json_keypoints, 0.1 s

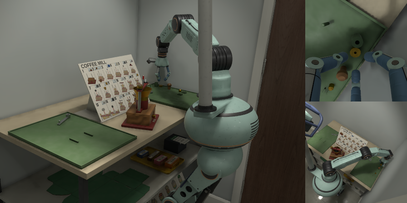R 515 -418 71, 0 -5 -100, -1 -100 5, 36, tips 0 -26 147, 22 13 147, -23 13 147. Base. Camera -533 1267 563, 52 -79 -32, -82 -56 6
{"arm": {"points": [515.0, -412.5, 191.1, 515.5, -390.5, 69.9, 514.8, -446.1, 72.6], "thumb": [0.0, -25.5, 146.6], "index": [22.4, 12.9, 146.7], "middle": [-22.8, 12.6, 146.5]}, "base": [0.0, 0.0, 0.000]}

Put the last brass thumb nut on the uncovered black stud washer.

{"arm": {"points": [514.7, -412.1, 187.6, 515.6, -390.4, 66.4, 514.9, -445.9, 69.2], "thumb": [0.0, -25.6, 146.6], "index": [22.4, 13.0, 146.7], "middle": [-22.9, 12.6, 146.5]}, "base": [0.0, -0.1, 0.000]}
